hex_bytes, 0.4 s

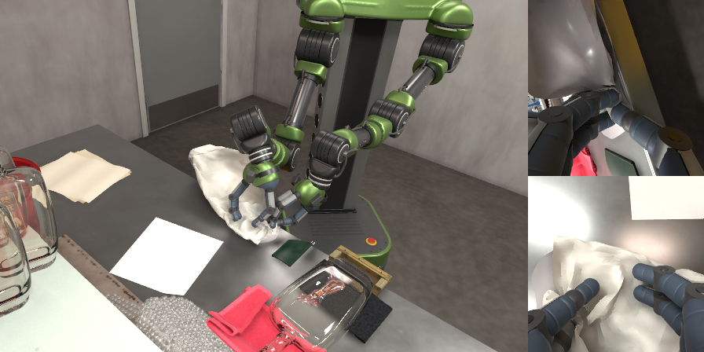R 2 616 745, -25 89 -39, -93 -10 36, 31, tips 0 -24 145, 12 24 147, -12 24 146. L 74 631 751, -73 58 -35, 59 80 9, 0, tips 0 0 144, 12 -5 147, -12 -6 147. Camera 1403, 4 55 84, 100 -7 0

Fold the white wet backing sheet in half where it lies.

800801800800800800D1C80085F80C8007C27FF8007C27F98017FF801800800800FFF800800800800800800800800800
